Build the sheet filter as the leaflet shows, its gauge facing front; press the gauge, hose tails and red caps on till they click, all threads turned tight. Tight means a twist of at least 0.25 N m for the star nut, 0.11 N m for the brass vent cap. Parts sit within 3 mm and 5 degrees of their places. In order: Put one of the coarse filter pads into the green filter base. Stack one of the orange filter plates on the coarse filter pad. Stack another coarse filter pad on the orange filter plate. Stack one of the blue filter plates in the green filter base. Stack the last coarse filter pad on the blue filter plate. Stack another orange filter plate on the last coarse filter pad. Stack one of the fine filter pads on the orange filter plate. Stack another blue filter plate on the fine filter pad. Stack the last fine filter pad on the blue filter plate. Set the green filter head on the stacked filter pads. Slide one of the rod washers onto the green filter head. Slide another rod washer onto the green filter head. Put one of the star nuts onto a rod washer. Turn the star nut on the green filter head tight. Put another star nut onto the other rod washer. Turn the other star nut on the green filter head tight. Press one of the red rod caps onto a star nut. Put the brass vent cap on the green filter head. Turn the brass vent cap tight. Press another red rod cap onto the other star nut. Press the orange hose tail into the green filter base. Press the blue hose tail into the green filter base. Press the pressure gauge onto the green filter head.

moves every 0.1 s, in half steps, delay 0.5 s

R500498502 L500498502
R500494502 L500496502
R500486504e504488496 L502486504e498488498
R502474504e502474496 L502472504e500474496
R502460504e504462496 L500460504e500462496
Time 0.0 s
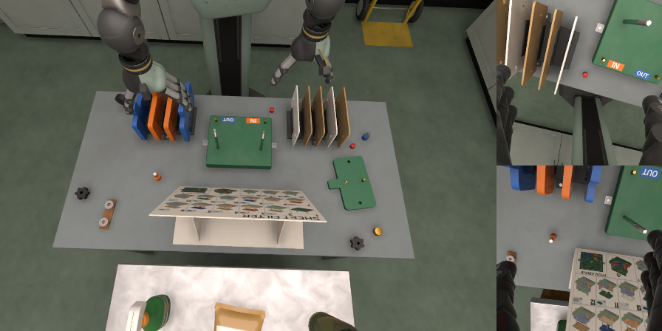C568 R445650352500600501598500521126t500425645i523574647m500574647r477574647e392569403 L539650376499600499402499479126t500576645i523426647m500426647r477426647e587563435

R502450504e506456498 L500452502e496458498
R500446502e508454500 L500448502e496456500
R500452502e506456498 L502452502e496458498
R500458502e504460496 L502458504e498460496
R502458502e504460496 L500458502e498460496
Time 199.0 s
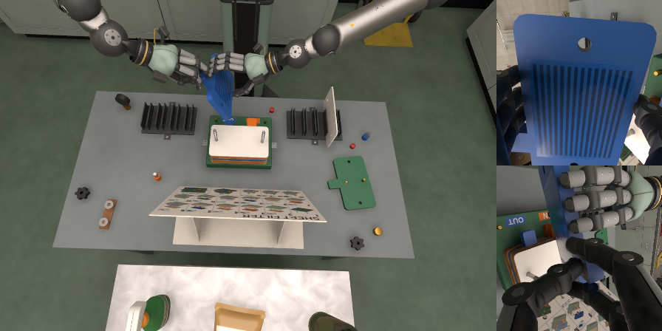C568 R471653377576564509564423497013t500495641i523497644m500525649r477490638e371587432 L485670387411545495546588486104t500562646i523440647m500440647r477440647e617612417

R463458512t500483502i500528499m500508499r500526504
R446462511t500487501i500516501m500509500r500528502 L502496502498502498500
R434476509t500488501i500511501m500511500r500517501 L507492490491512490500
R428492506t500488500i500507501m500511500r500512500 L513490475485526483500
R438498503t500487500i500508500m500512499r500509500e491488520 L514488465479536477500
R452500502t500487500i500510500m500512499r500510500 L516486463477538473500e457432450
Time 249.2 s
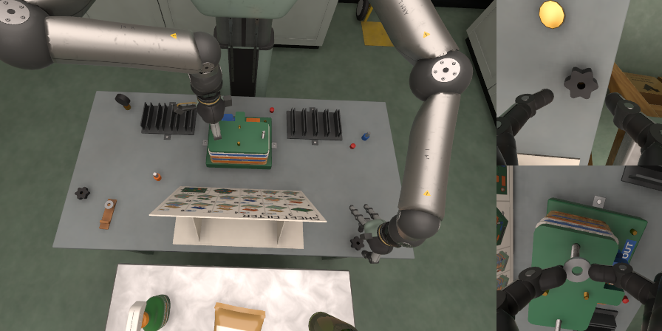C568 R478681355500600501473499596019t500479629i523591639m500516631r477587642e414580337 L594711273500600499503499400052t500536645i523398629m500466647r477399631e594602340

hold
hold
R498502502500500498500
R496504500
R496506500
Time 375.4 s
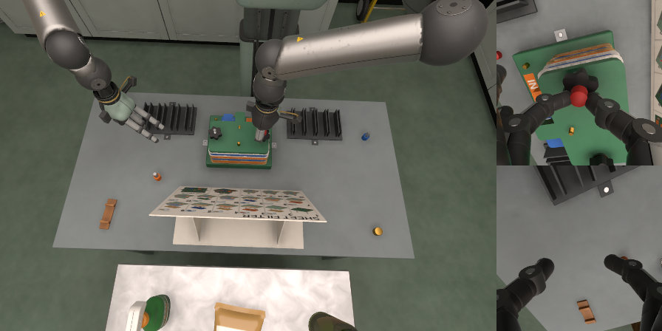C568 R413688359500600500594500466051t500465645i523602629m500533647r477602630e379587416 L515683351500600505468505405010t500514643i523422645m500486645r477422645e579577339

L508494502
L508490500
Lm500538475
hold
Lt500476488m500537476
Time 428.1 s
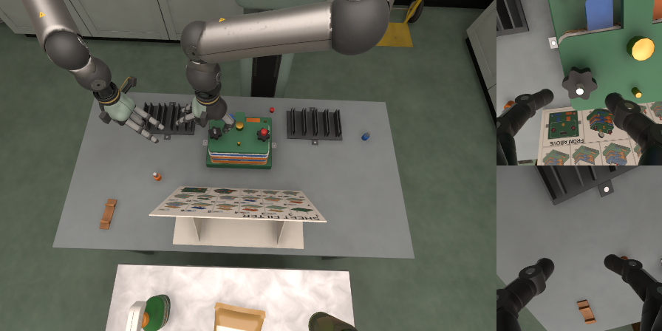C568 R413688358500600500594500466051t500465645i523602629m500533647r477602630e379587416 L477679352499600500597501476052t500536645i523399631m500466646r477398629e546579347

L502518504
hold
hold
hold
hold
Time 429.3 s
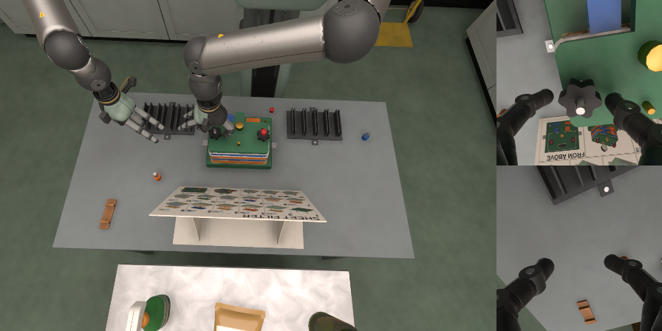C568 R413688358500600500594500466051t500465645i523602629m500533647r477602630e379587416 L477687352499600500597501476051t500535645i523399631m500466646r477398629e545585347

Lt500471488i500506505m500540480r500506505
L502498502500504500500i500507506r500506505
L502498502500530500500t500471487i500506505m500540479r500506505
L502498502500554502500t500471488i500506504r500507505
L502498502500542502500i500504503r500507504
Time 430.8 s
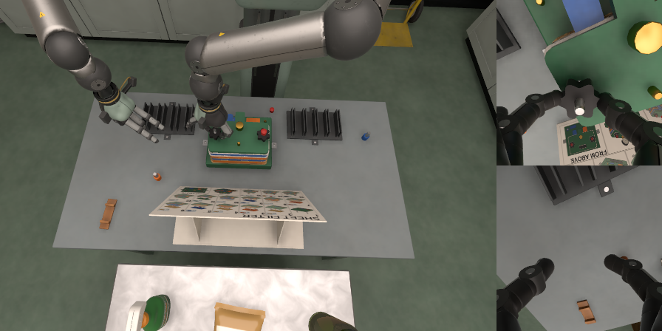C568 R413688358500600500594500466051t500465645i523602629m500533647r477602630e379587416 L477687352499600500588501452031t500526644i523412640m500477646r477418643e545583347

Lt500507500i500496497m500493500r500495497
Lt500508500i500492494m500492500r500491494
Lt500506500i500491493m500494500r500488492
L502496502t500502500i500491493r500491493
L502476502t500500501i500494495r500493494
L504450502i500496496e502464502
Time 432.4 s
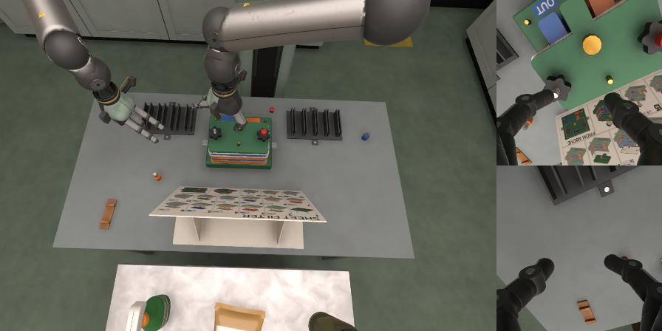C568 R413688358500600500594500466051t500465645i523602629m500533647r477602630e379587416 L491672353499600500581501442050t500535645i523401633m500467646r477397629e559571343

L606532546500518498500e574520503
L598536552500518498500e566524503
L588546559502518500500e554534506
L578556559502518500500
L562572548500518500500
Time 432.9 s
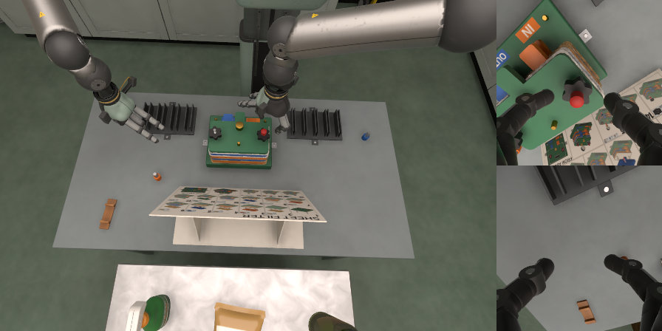C568 R413688358500600500594500466051t500465645i523602629m500533647r477602630e379587416 L522676356498600499570501429050t500535645i523400631m500467646r477397629e586570340

L537582531498516500500e524584503
L521580517500514500500e522590509
L508562506500510500500e514570511
L502534502
L502510502
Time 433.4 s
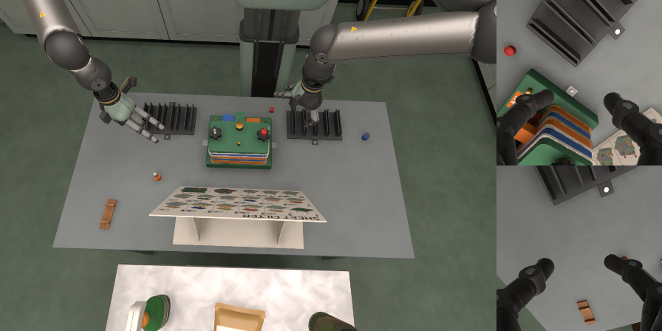C568 R413688358500600500594500466051t500465645i523602629m500533647r477602630e379587416 L547688370499600500557501418050t500535645i523398629m500467646r477397629e604578341

hold
hold
hold
B495494500
B485484500
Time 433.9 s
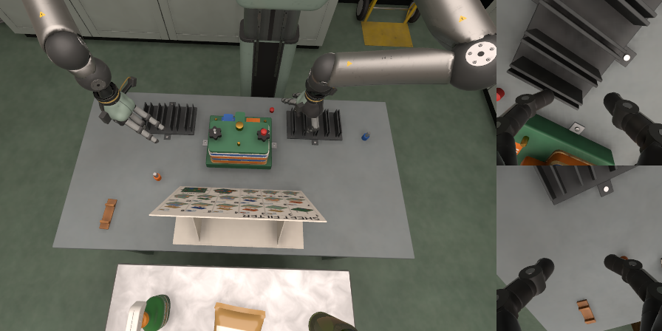C568 R413688358500600500594500466051t500465645i523602629m500533647r477602630e379587416 L553706374499600500548500412050t500535645i523398629m500467646r477397629e609597343

L496498504 B475472500
B468464499
B465460499
L496498504 B466461499
B470466500
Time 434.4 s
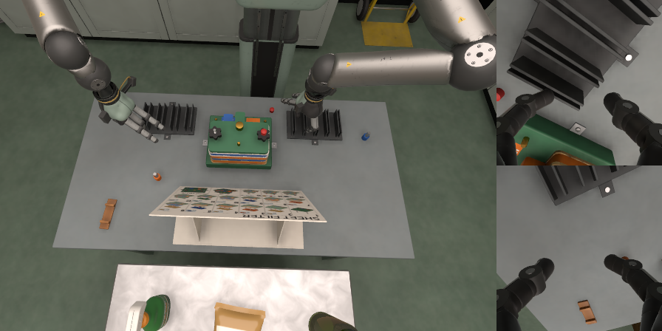C568 R412688359500600500594500466051t500465645i523602629m500533647r477602630e378587417 L552707375499600500548501412050t500535645i523398629m500467646r477397629e608597343

B479477500
B490489500
hold
hold
hold
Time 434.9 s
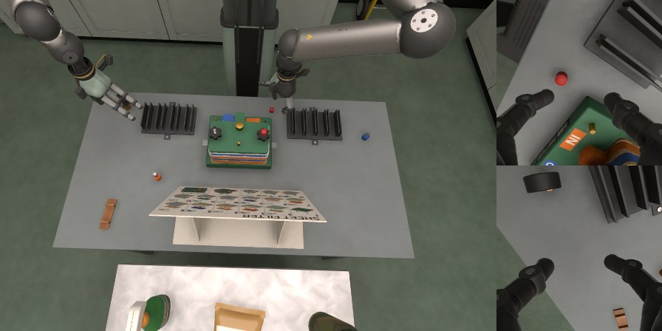C568 R390688379501600500594499465051t500465645i523602629m500533647r477602630e359587435 L530706394499600499548500412050t500535645i523398629m500467646r477397629e589597360

hold
hold
hold
hold
hold
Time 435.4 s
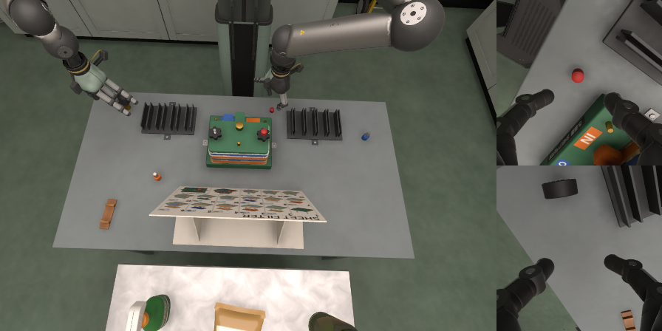C568 R388688381500600500594500466051t500465645i523602629m500533647r477602630e354587439 L528707397499600500548501412050t500535645i523398629m500467646r477397629e584597367

hold
L502514502t500499500
L500528502t500496500m500503501
L502536502t500492500m500507501e512538510
L504538502t500495500m500510501e519550517
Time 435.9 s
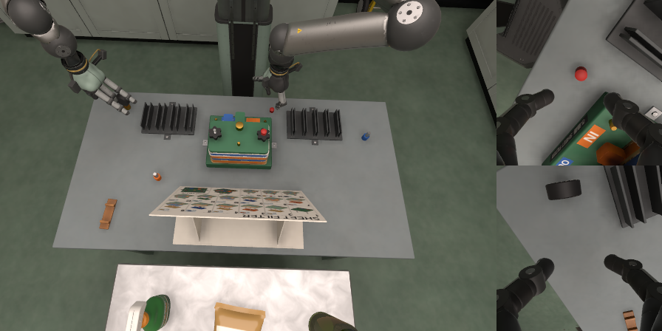C568 R387688382500600500594500465051t500465645i523602629m500533647r477602630e353587440 L527706398499600500548500412050t500535645i523398629m500467646r477397629e583597366

L506538502t500494500m500505500e513540513
L504534500t500494500m500506500e504526508
L502530500t500495499i500500501m500507498e500520506
L500526502t500487496i500503503m500519493r500503502e500520506
L502514502t500499500i500499500m500502500r500500499
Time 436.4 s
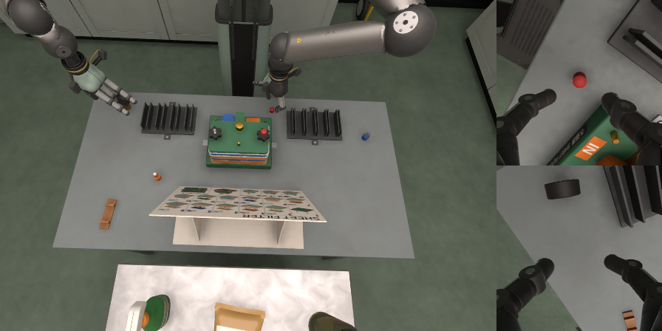C568 R387688382500600500594500465051t500465645i523602629m500533647r477602630e353587440 L527713397499600500548500412042t500531645i523398629m500470647r477397629e584602367

L502504502500500500500t500500501m500496502r500499499
Lt500504502i500499499
Lt500502501
L502498502t500499500m500502500
Lt500495500m500506500
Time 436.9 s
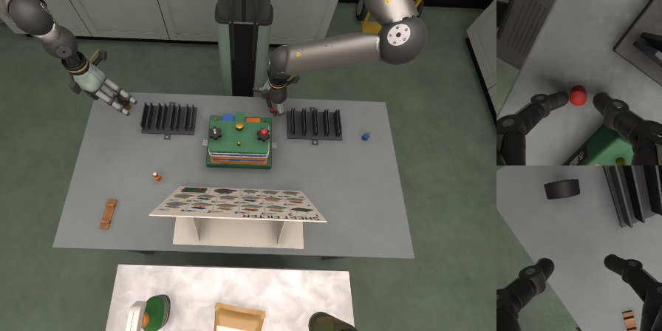C568 R387688382500600500594500465051t500465645i523602629m500533647r477602630e353587440 L528721397499600500548500412018t500521644i523399630m500485644r477399631e586610370

hold
Lt500495500m500505500
Lt500495500m500505500
Lt500495500
Lt500489496i500499499m500517493r500503503
Lt500479490i500502502m500532482r500506505
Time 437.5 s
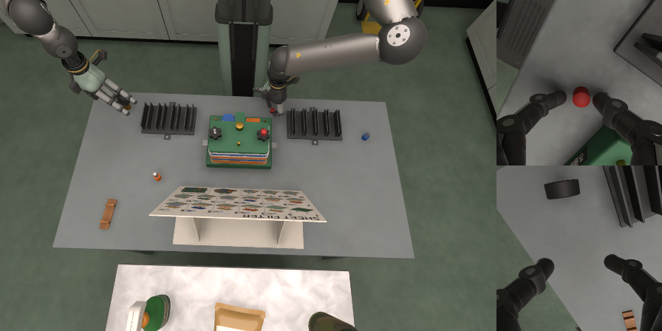C568 R387688382500600500594500465051t500465645i523602629m500533647r477602630e353587440 L528721397500600500548500412024t500522645i523400631m500481647r477397629e586610370

Lt500477488i500506504m500535479r500506505
Lt500481490i500507506m500530483r500506505
Lt500481491i500507505m500530484r500506505
Lt500482492i500507504m500529485r500506505
Li500507504m500530484r500507505
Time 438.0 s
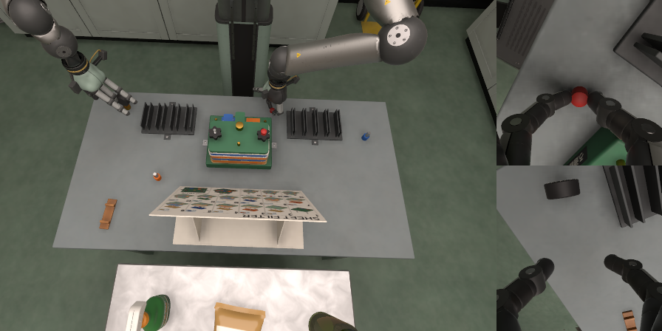C568 R387688382500600500594500465051t500465645i523602629m500533647r477602630e353587440 L528721397499600500548500412013t500516645i523400632m500486647r477398630e586610370

L502496502i500507504
L502476502i500507504
L502452502500502500500i500507504r500502501
L502426502500510500500i500506503m500529485r500503501
L500404500500514500500
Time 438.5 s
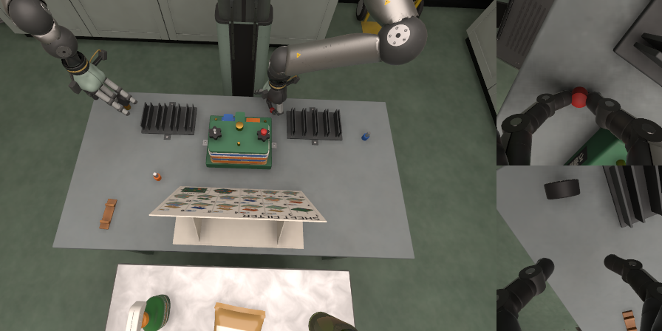C568 R387688382500600500594500465051t500465645i523602629m500533647r477602630e353587440 L528721397499600500548500412011t500515644i523411639m500486646r477407637e586610370

L492392494502518500500i500503501r500504502e493414484
L481392485502522500500r500506503e487410487
L458406464502524500500e469416487
L438430445502522500500r500505502
L421452431502522500500r500504502
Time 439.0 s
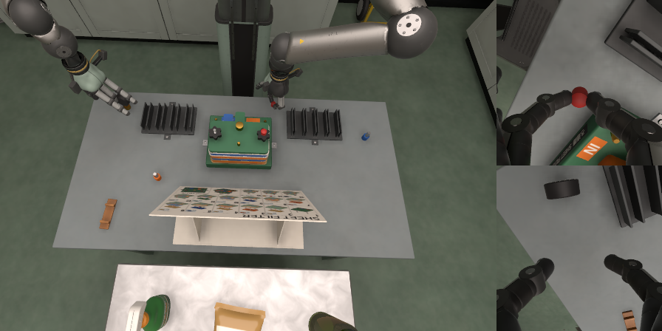C568 R387688382500600500594500465051t500465645i523602629m500533647r477602630e353587440 L528709397499600500544500410011t500515644i523420644m500486646r477413641e587604368

L415468425502520500500
L413476424502520500500
L413478424500520500500
L413478424500520502500
L413478426500520502500e420480499
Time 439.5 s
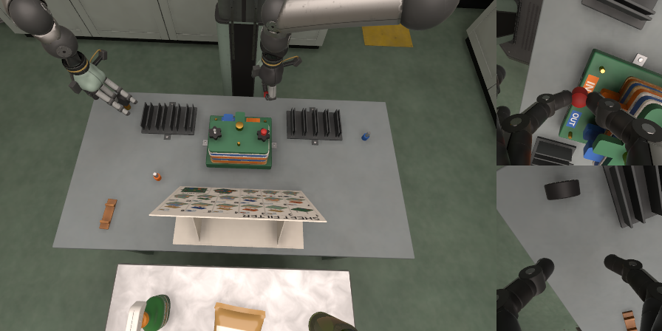C568 R387688382500600500594500465051t500465645i523602629m500533647r477602630e353587440 L516684387498600501525502403011t500515644i523422645m500486646r477420644e581582365

L421480431500518502500
L429484439500514500500
L450496456500510500500
L471508475498508502500
L492508490
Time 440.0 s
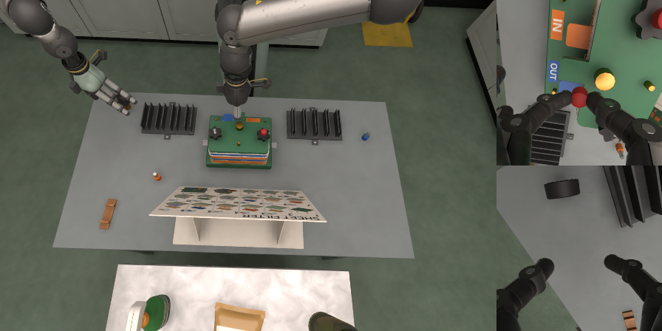C568 R387688382500600500594500465051t500465645i523602629m500533647r477602630e353587440 L492678365499600503505504400011t500515644i523422645m500486646r477422645e562577362

hold
hold
hold
hold
hold
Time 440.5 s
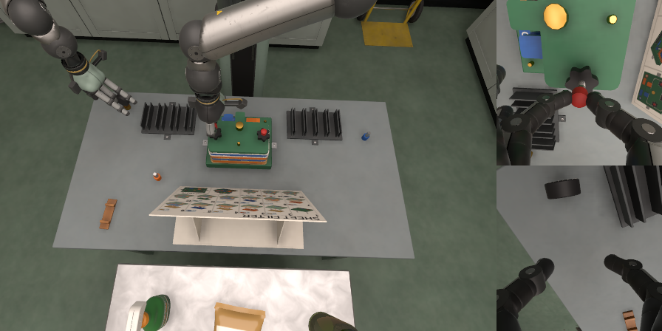C568 R387688382500600500594500465051t500465645i523602629m500533647r477602630e353587440 L478677352499600504494504400011t500515644i523422645m500486646r477422645e545575363

L502504504502500500500
L502510504504500498500
L502512504
L502512502
L502512502
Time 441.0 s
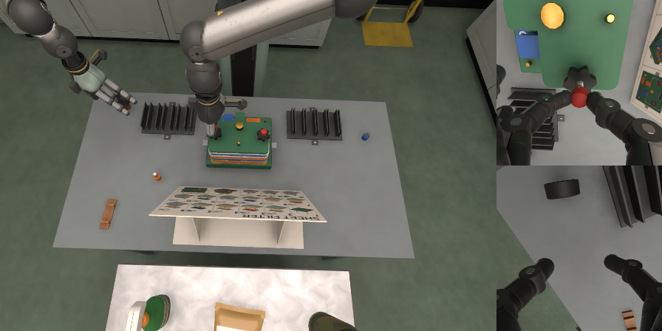C568 R387688382500600500594500465051t500465645i523602629m500533647r477602630e353587440 L478677352499600503494503400011t500515644i523422645m500486646r477422645e545575363

L502510502
L502506502
hold
hold
hold
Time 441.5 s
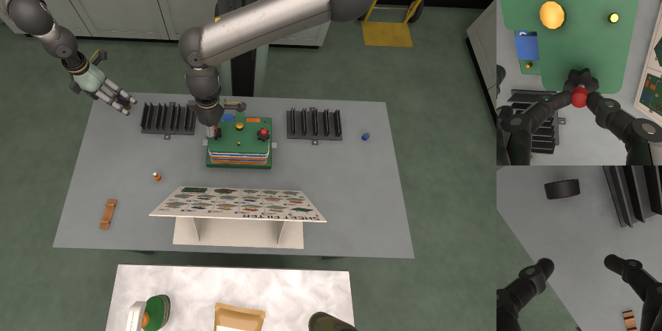C568 R387688382500600500594500465051t500465645i523602629m500533647r477602630e353587440 L477680352500600505494505400011t500515644i523422645m500486646r477422645e544577363

L502504502
L502512502
L502516504
L502520504
L502518504m500530484
Lm500531483
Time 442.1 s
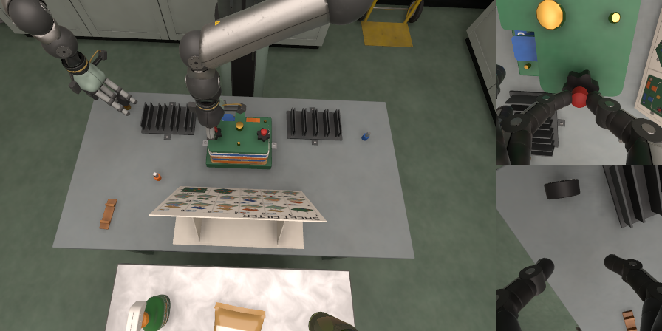C568 R387688382500600500594500465051t500465645i523602629m500533647r477602630e353587440 L477681352500600505494505400011t500515644i523422645m500486646r477422645e543578363

Lt500481491
hold
L502510504t500480491m500532482
L502502504m500533482
L502494504t500480490m500533481
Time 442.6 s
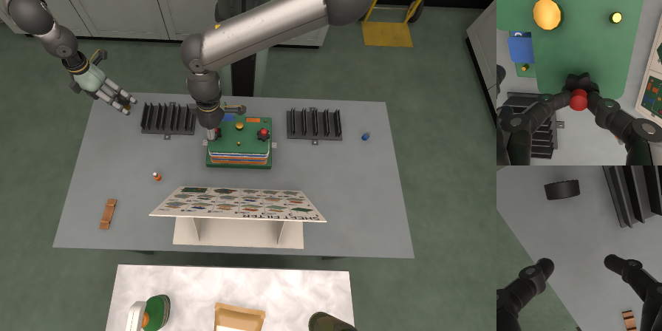C568 R387688382500600500594500465051t500465645i523602629m500533647r477602630e353587440 L477683352500600505494505400010t500515644i523422645m500486646r477422645e543580363

L502492504
hold
Lt500480490m500532482
hold
Lt500485493m500525488
Lt500495498m500509497
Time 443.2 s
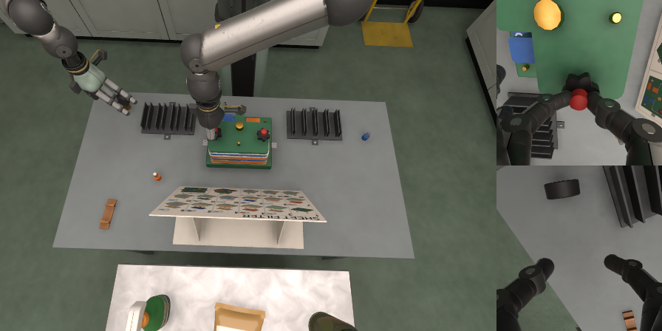C568 R387688382500600500594500465051t500465645i523602629m500533647r477602630e353587440 L478683352500600505494505400010t500515644i523422645m500487646r477422645e543579363

Lt500501500m500499500
hold
L502496502
Lt500500499m500500499
Lt500502499m500498499
Lt500507500i500492496m500493500r500492496
